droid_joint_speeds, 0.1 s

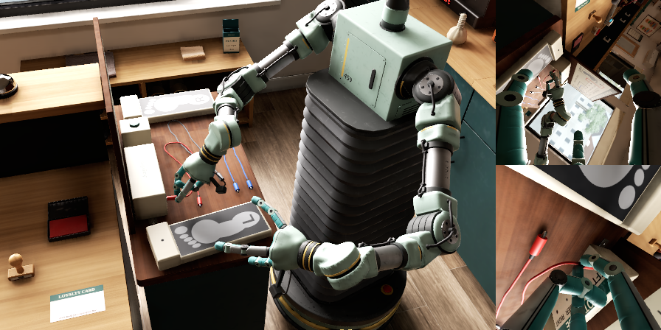R joints 56 11 -61 85 59 -114 106, 637 -62 44, 54 -12 -83, 81 -19 56, 17, tips 0 28 101, 12 5 148, -7 3 146. L joints 50 47 -26 72 -87 80 -20, 629 285 231, 44 -85 -28, 86 30 42, 142, tips 0 82 147, 71 -41 147, -71 -41 147. Torso joints 410. Base. Camera 1004 904 1122, -38 -62 -68, -87 50 3

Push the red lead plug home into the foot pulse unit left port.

[0.00, 0.00, 0.01, 0.03, 0.02, -0.04, 0.02, 0.80, 0.000, 0.000, 0.000, 0.000, 0.000, 0.000, 0.000, 0.000, 0.000, -0.01, 0.01, 0.01, 0.00, 0.01, 0.00, 0.00, 0.00, 0.000, 0.000, 0.000, 0.000, 0.000, 0.000, 0.000, 0.000, 0.000, 0.000, 0.000, 0.000, 0.00]
